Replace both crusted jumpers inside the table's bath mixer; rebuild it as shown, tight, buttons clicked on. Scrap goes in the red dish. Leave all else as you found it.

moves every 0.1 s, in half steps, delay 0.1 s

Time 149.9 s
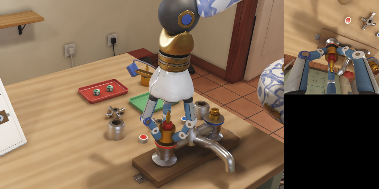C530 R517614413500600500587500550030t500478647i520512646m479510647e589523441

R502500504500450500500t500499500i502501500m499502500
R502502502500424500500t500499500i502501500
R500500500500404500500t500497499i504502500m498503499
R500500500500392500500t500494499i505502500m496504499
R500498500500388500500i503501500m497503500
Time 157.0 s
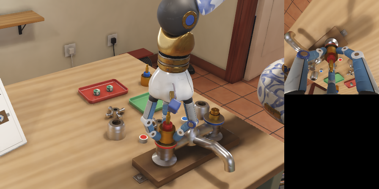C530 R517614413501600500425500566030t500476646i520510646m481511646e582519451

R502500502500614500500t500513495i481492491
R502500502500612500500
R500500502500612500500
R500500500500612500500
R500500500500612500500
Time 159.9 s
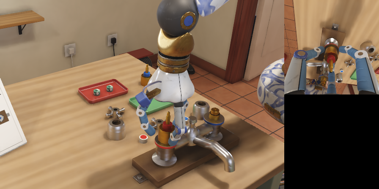C530 R517614413500600500444500583044t500470646i527516647m474515647e582519451

R500498500500388502500
R500498500500388502500
R500500500500386500500
R500500500500386500500
R500500500500386500500
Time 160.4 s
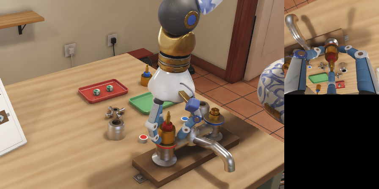C530 R517614413500600500400500495045t500470646i527516647m474515647e578518457

R500498500500386500500
R500498500502388500500
R500500500502388500500
R500500500500386500500
R500500502500386500500
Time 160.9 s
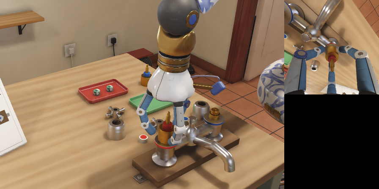C530 R517614413500600500453500412045t500470646i527516647m474515647e573519462

R500500502500388500500
R500500500500386500500
R500500500500386500500
R502498500500386502500
R502498500500388502500
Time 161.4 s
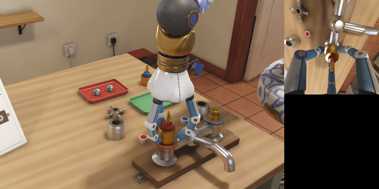C530 R517614413500600500551500414045t500470646i527516647m474515647e569520468

R500500500500386500500
R500500500500388500500
R500500500500386500500
R500498500500388502500
R500500500500388502500
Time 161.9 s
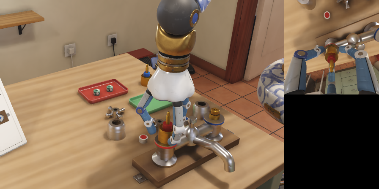C530 R518614413500600500600500500045t500470646i527516647m474515647e564522473

R500500500500396500500
R500500500500408500500
R500500500500428500500
R502500500500450500500
R500500500500474500500
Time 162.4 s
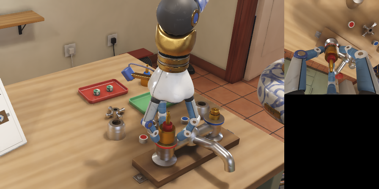C530 R517614412500600500569500573045t500470646i527516647m474515647e561525476

hold
R500500500500498500500
hold
hold
Rt500502500i497498500m502499500
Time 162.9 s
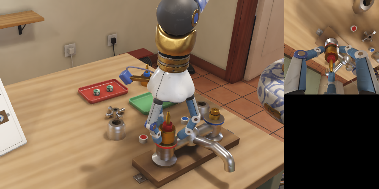C530 R517614412500600500563500578044t500470646i527516647m474515647e560525476

R500498500500502500500t500504500i496497500m504498500
Rt500504500i496497500
R500500500500502500500t500504500i495497500m504497500
Rt500504500i495498500m504497500
R500500500500504500500t500504500i495498500m504497500
R500500500500516500500t500503499i495497498m505497498
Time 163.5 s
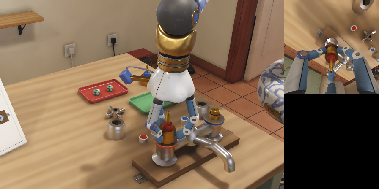C530 R517614412500600500564500577033t500475647i521512647m478513647e561525476

R500500500500532500500t500511495i485491492m515491492
R500500500500552500500t500519491i476486485m524486486
R500500500500572500500t500521490i473486483m525484484
R500498500500590500500t500520490i474487484
R500498502500600500500
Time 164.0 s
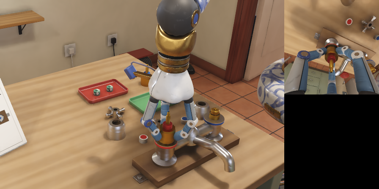C530 R517614412500600500591500542029t500478646i520510646m481513646e563523474

R500498502500606500500m523483485
R500498502500606500500t500519491i473488484
R500498500500606500500
R500498500500606500500
R500498500500608500500
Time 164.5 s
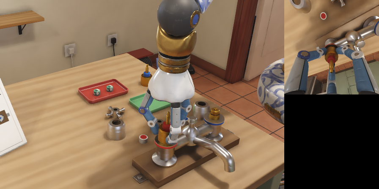C530 R518614412500600500587500450029t500478646i520510646m481512646e568520469

R498498502500608498500
R498498502500608498500
R498498502500606500500
R500498502500606500500
R500498502500606500500
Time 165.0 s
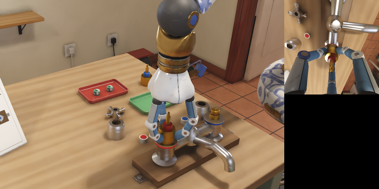C530 R518614412500600500508500400029t500478646i520511646m481513646e572519464

R498498502500608500500
R498500502500606500500
R498500502500606500500
R500500502500606500500
R500500504500608500500
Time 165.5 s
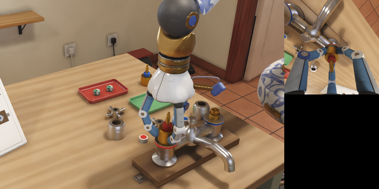C530 R518614412500600500423500437029t500478646i520510646m481512646e576518458

R500500504498608500500i473489484m523482485
R500500504500606500500
R500500504500606500500
R500500504500608500500
R500500504500608500500
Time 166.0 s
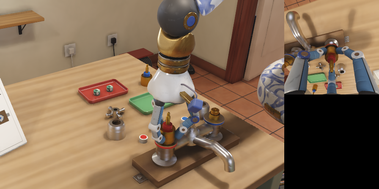C530 R517614412500600500404500528029t500478646i520510646m481512646e580519453

R500500504500606498500
R500500504500606498500
R500500504500600500500
R500500504500588500500
R502500502500572500500
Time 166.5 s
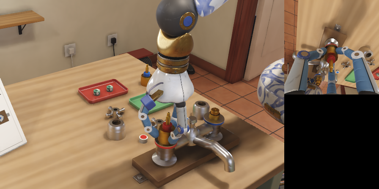C530 R517614413500600500465500594029t500477646i519510646m480511646e583520448

R500500502500558500500
R500500502500546500500
R500500502502536500500t500520490i472491485m521481485
R500500502502530500500
R500500502500528500500
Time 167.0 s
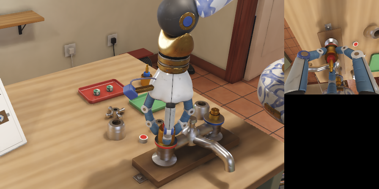C530 R517615413500600500509500600029t500477646i520508646m482513645e585521446

R500500502500522500500i471494485m519479486
R500500502500514500500
R500500502500512500500
R500500502500512500500
R500500502500512500500i470496485m518477486
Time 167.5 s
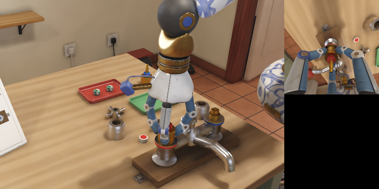C530 R517615413500600500524500597029t500477646i521508646m482513645e586521445

R500500502500510500500
R500500502500510500500
R500500502500512500500
R500500502500512500500i469497484m517476485
R500500502500512500500
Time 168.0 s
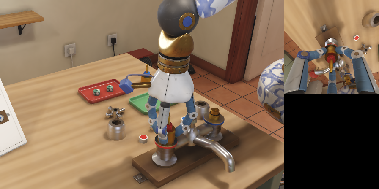C530 R517615413500600499532501595028t500477646i520508646m482514645e586521445

R500500502500512500500
R500500502502512500500t501520490m517475485
R500500500500498500500
Rt501520490i469498485m516474485
hold
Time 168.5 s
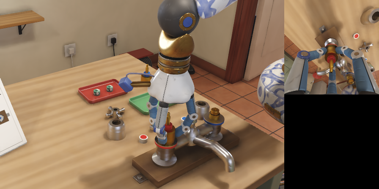C530 R517615413500600499534501594028t500477646i520509646m482513645e586521445

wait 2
Rt501515493i477495489m516482489
Rt500505498i492499497m505493497
R500500500500502500500t500499500i501500500m499500500
Rt500499500i501501500m499500500
R500500500500500500500t500499500m498500500
R500496500t500498500i501502500m498500500
R500480502t500494500i505505500m495502500
R500460502t500492500i507507500m493503500
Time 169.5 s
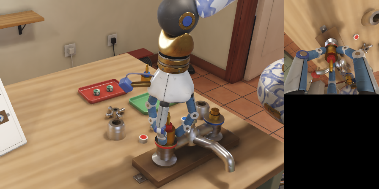C530 R517613413500600499534501594037t500473646i523511646m478514646e586521445

R502434502500498500500t500495500i506505500
R501418506500490500500
R499422526500464500500
R496440550502436500500m499500501
R494462570502414500500
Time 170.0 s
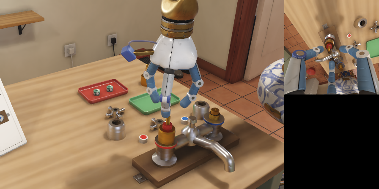C530 R517596418500600499510501600049t500468646i529516646m472517646e589513453

R493478580500400500500t500499500
R492492588500392500500
R492500590502392500500
R494506588502392500500
R494510588502392500500
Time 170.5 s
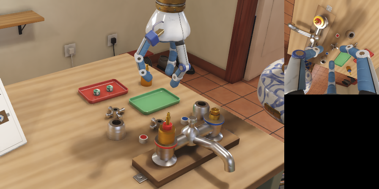C530 R515593440500600499426500567050t500467646i529516646m471517647e588505467

R492514588502390502500
R492516586502392502500
R494518586502392500500
R494520586502392500500
R492522586502392500500
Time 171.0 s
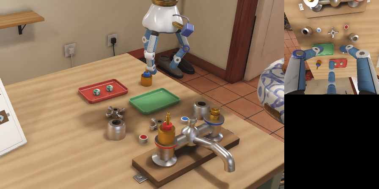C530 R513598463500600499403499475050t500467646i529516646m471517647e586502480

R494522586502392500500
R494524586502390500500
R494526586502390500500
R492528584502392500500
R493528582502392500500
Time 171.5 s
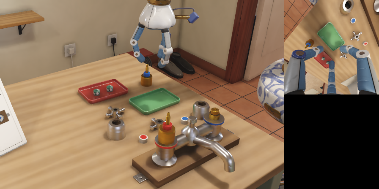C530 R512605485500600500467500406050t500467646i529516646m471517647e583502492

R492528584502390502500
R495530582502392502500
R496530572502392500500
R497526560502394500500
R497522544502416500500
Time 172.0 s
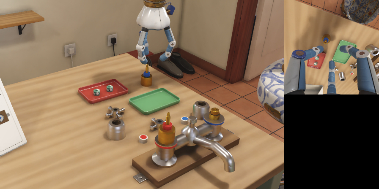C530 R510612504500600500559500420050t500467646i529516646m471517647e579505504

R499518530500442500500
R498510514500468500500
hold
R500500500
hold
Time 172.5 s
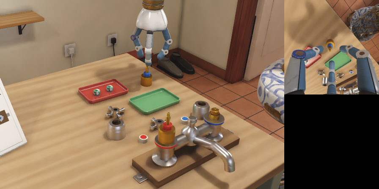C530 R510615508500600500579500439050t500467646i529516646m471517647e577506508

R500500500500500500500
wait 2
R498514502500498502500
R498530502
R494550501
R492562501
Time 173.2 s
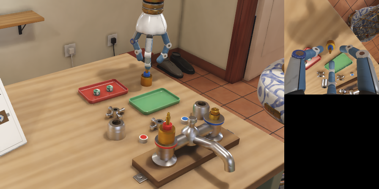C530 R509621508500600500580500440050t500467646i529516646m471517647e574509509

R494562501
R498554500t500502501i498500501m503498500
R500536498t500504501i496499501m505497500
R500522500t500504500i496498500
R502510500502500500500t500506500i495497500m505497500
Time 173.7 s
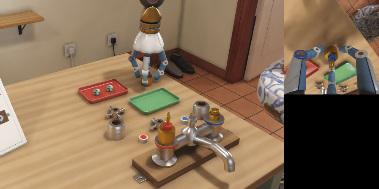C530 R509633508500600500580500440043t500470647i526515647m475515647e568514510

Rt500506500i495497500m505497500
Rt500505500m505497500
R498498500500498500500t500506500i495497500m502498500
Rt500501500i495497500m500500499
R500500500
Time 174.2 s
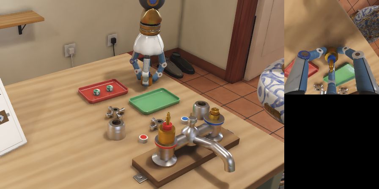C530 R509633508500600500581500441032t500476647i521512647m479513647e568514509

R500500500500498500500t500509496i490494495m512493494
Rt500516493i483490490m520488490
Rt500517492i482489489m522487489
Rm520488490
hold
